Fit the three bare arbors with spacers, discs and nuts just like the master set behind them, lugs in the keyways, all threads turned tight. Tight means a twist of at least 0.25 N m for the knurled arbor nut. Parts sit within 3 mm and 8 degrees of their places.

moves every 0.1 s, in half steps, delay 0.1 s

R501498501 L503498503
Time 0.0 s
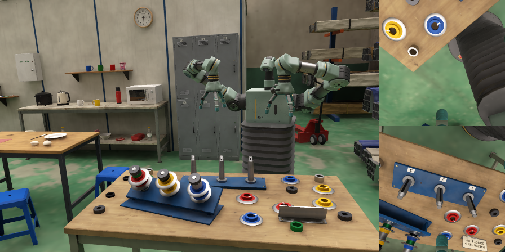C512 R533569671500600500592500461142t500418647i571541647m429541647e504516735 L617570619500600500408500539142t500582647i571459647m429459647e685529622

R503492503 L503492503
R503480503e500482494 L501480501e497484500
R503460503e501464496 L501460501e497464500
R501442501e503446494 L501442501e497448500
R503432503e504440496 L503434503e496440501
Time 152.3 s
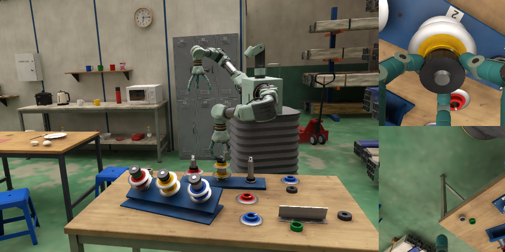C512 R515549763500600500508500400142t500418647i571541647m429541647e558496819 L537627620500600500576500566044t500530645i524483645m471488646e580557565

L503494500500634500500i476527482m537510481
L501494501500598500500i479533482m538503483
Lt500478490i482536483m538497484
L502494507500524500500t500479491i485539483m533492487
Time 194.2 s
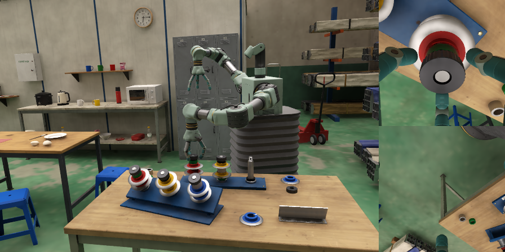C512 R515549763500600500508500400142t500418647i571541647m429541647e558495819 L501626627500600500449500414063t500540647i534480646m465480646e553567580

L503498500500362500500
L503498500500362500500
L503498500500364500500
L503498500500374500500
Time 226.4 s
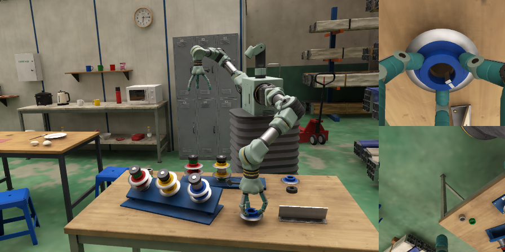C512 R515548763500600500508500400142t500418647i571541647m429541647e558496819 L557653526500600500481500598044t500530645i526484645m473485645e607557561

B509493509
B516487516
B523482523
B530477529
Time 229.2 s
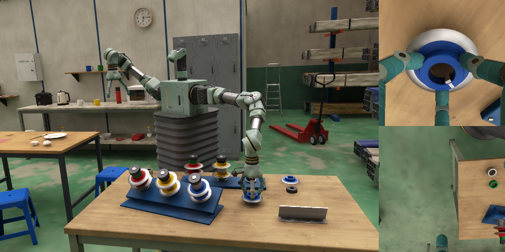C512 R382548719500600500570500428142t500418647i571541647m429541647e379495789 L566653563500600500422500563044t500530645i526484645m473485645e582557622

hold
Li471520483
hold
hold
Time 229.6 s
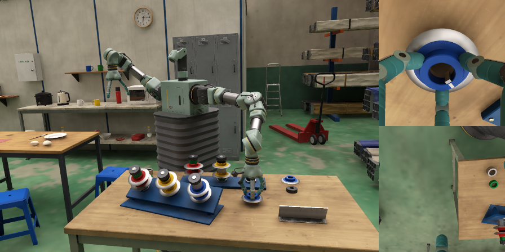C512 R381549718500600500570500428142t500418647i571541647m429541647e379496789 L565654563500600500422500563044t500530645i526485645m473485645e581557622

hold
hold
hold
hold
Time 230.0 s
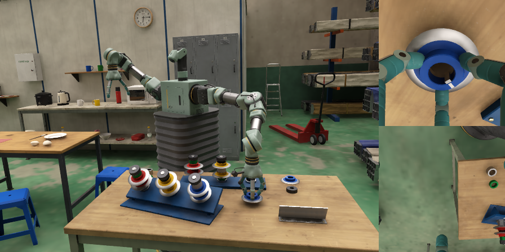C512 R382548718500600500570500428142t500418647i571541647m429541647e379496789 L566654563500600500422500563044t500530645i526485645m474485645e581557622

hold
L500472508
L502450518500496500500
L508424541500490500500
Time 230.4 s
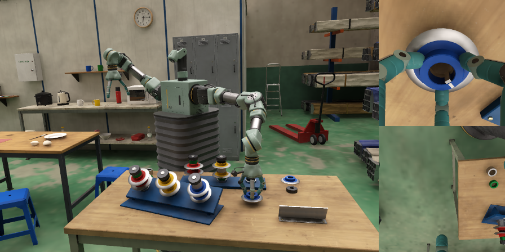C512 R381549718500600500570500428142t500418647i571541647m429541647e379496789 L566652563500600500422500563044t500530645i526485645m474485645e582557622

L510406565500482500500
L514392589500476500500
L516382604500472500500
L519378613500470500500
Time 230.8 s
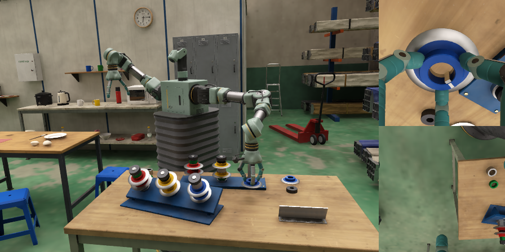C512 R382548718500600500570500428142t500418647i571541647m429541647e379496789 L567638574500600500416500555044t500530645i526485645m474485645e593556633

L521380617500470500500e567488606
L521388623501472499500e560490608
L521404625501472499500e553490606
L519432624501472499500i470519482m530518483e544490601
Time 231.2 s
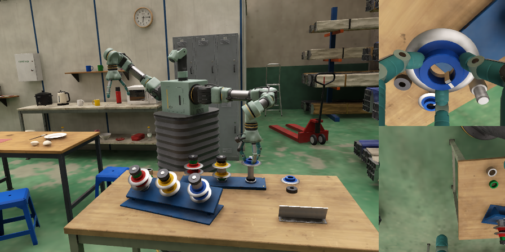C512 R382548718500600500570500428142t500418647i571541647m429541647e379496789 L571619593500600500409500540044t500530645i526485645m474485645e605554651

L518460614500472500500e533494596
L513496590501478501500
L508522563501484501500
L504538537
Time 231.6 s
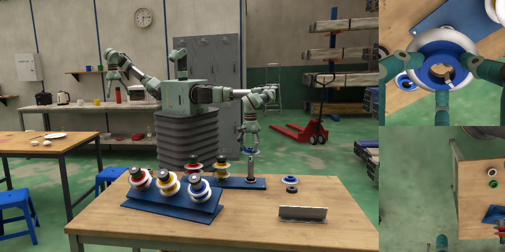C512 R382548719500600500570500428142t500418647i571541647m429541647e379495789 L574614610500600499404500526044t500530645i526485645m473485645e612553668

L502542518
L500540508
L501534504
L501522504
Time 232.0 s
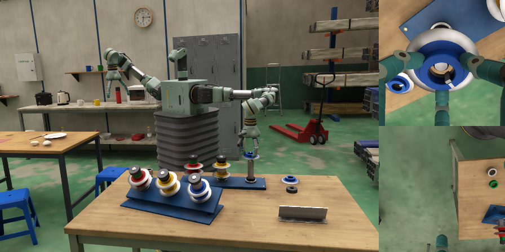C512 R382549718500600500570500428142t500418647i571541647m429541647e379495788 L574622613500600500403500524044t500530645i526485645m473485645e613556671

hold
hold
hold
hold
L499500501500502500500
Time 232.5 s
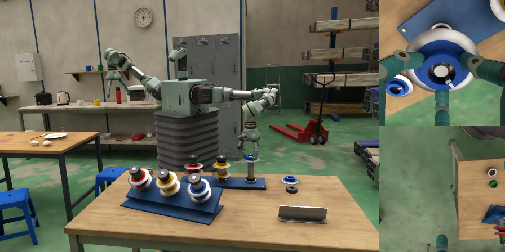C512 R382548718500600500570500428142t500418647i571541647m429541647e379495789 L574625613500600500403500524044t500530645i526485645m473485645e613557671

L497508500500504500500
L497514500e497512492
L499520501e497518494
L500536503
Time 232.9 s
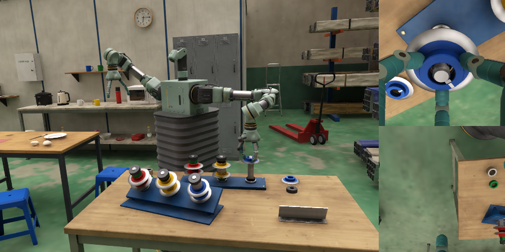C512 R382549718500600500570500428142t500418647i571541647m429541647e379495789 L574627613500600500403500526044t500530645i526485645m473485645e612557671

L500554503
L500572503
L500580503e493540490
L500572503e493536490
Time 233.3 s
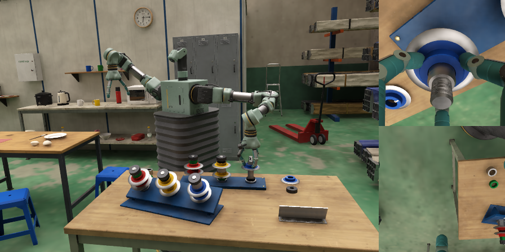C512 R382548718500600500570500428142t500418647i571541647m429541647e379495789 L574637613500600500403500526044t500530645i526485645m473485645e612561670

L500558503t500481493i476515488m523514489e493530490
L500534503t500493498i491505497m508505497
L500516503t500501500i501500500m499500500
Lt500502500i502499500m499499500
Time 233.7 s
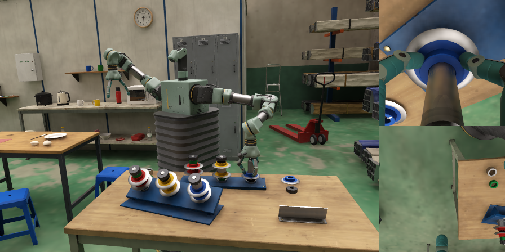C512 R382548718500600500570500428142t500418647i571541647m429541647e379496789 L574647612500600500403500526046t500531646i526484646m472485646e611567668

Lt500503500i503499500m498498500
Lt500504500i503498500m497498500
Lt500507500i506496500m494496500
hold
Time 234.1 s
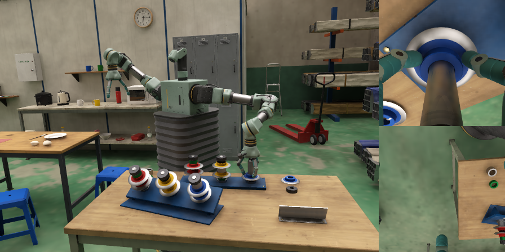C512 R381549719500600500570500428142t500418647i571541647m429541647e379495789 L574647612500600500403500526053t500535646i530483646m470483646e611567668

Lt500505501i505498501m496497501
hold
L501492504
L500472503
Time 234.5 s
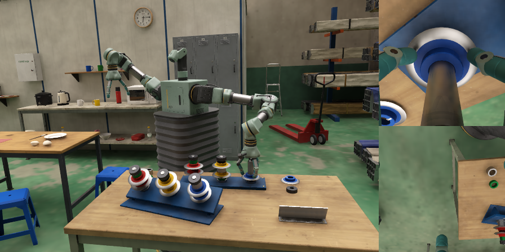C512 R382549718500600500570500428142t500418647i571541647m429541647e379495788 L574647612500600500403500526065t500541647i535480647m465480647e611567668

L500446503
L499410504e507464510
L499382504e507454510
L497368503e507450510
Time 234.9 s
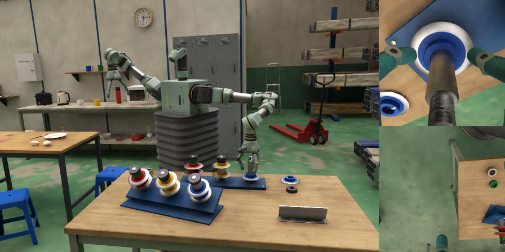C512 R382548718500600500570500428142t500418647i571541647m429541647e379495788 L574638613500600500403500526066t500541647i536480647m465479647e612563669

L493370504e503450500
L477394506e500460492
L456422508e494474475
L421456510e488492455
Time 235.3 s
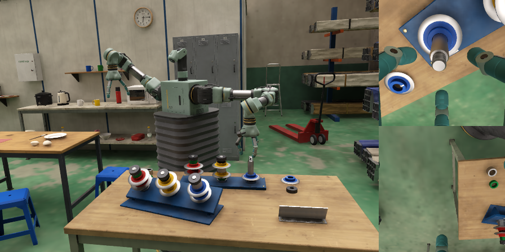C512 R381549719500600500570500428142t500418647i571541647m429541647e379496788 L572619613500600500403500526066t500541647i536480647m465479647e613556671

L391480512e477506428
L364494514e464512402
L349502516e448514381
L339502517e435508365
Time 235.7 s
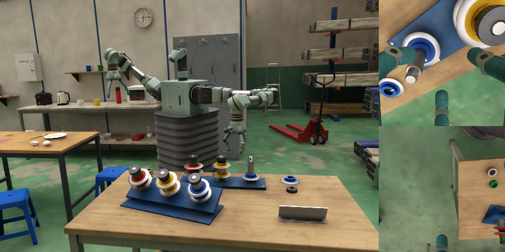C512 R381549718500600500570500428142t500418647i571541647m429541647e379496788 L554615614500600500403500526066t500541647i536480647m465479647e610555661

L338500516e418498357
L338502516e397494353
L338502519
L339502523
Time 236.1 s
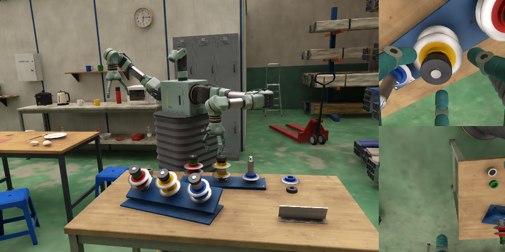C512 R381549718500600500570500428142t500418647i571541647m429541647e379496789 L527616617501600500403501526066t500541647i536480647m465479647e597556638

L341502530
L341504541
L343504548
L344510555
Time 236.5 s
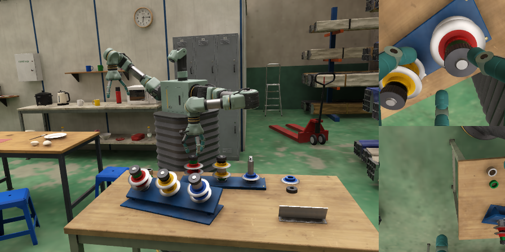C512 R381549718500600500570500428142t500418647i571541647m429541647e379495789 L501617621501600500403501526066t500541647i536480647m465479647e573552615

L350520558
L355540558
L361558555
L368574553
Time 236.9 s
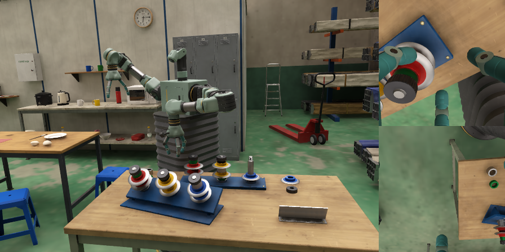C512 R381549719500600500570500428142t500418647i571541647m429541647e379495789 L475621630501600500403501526066t500541647i536480647m465479647e543552603

L369580552
L371584551
L374584548
L385584542
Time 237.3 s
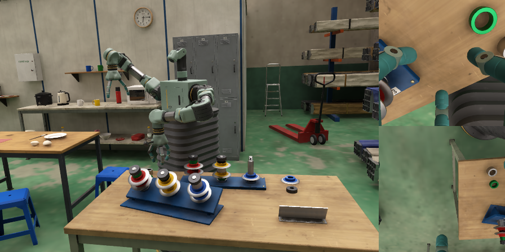C512 R381549719500600500570500428142t500418647i571541647m429541647e379495789 L453635638501600500403501526066t500541647i536480647m465479647e515561602

L403582534
L435576524
L464566515
L487544507
